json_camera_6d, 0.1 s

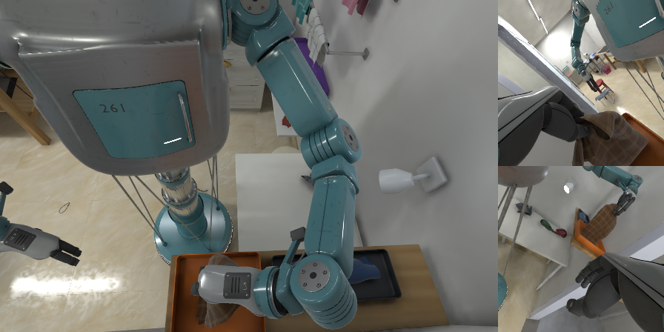R -436 206 615, 1 54 84, 95 26 -18, 34, tips 15 22 124, 21 71 125, 4 71 125. L -68 216 467, -33 47 82, 94 20 27, 0, tips 13 -37 125, 20 -49 125, 5 -49 126. Base. Camera 1079, 8 -51 -86
{"right": {"position": [-0.436, 0.206, 0.615], "rotation": [0.312, -0.804, 0.506, 0.950, 0.258, -0.176], "gripper": 0.034, "thumb": [0.015, 0.022, 0.124], "index": [0.021, 0.071, 0.125], "middle": [0.004, 0.071, 0.125]}, "left": {"position": [-0.068, 0.216, 0.467], "rotation": [0.034, -0.861, 0.507, 0.942, 0.198, 0.272], "gripper": 0.000, "thumb": [0.013, -0.037, 0.125], "index": [0.020, -0.049, 0.125], "middle": [0.005, -0.049, 0.126]}, "base": [0.000, 0.000, 0.000]}

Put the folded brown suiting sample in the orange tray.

{"right": {"position": [-0.436, 0.206, 0.615], "rotation": [0.312, -0.805, 0.506, 0.950, 0.258, -0.176], "gripper": 0.034, "thumb": [0.015, 0.021, 0.124], "index": [0.021, 0.071, 0.125], "middle": [0.004, 0.071, 0.125]}, "left": {"position": [-0.056, 0.221, 0.476], "rotation": [0.017, -0.861, 0.508, 0.936, 0.193, 0.296], "gripper": 0.000, "thumb": [0.017, -0.058, 0.117], "index": [0.019, -0.036, 0.120], "middle": [0.005, -0.041, 0.122]}, "base": [0.000, 0.000, 0.000]}
